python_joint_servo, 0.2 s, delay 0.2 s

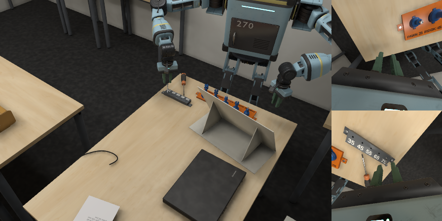R joints 90 67 -99 102 -102 68 6, 422 -397 850, 0 0 -100, 53 -85 0, 24. L joints 94 48 -103 113 -106 74 23, 403 218 865, 0 0 -100, -71 -71 1, 21. Torso joints 482. Base. Camera 1688 98 1898, -67 -27 -69, -37 93 0
right.servo_j([1.570, 1.177, -1.730, 1.789, -1.773, 1.193, 0.096])
right.gripper.move(0.024)
left.servo_j([1.639, 0.842, -1.791, 1.981, -1.850, 1.286, 0.409])
left.gripper.move(0.021)
torso.move(0.482)
base.move(0.000, 0.000, 0.000)

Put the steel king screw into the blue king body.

right.servo_j([1.580, 1.169, -1.779, 1.785, -1.781, 1.155, 0.107])
left.servo_j([1.638, 0.841, -1.791, 1.979, -1.850, 1.285, 0.408])
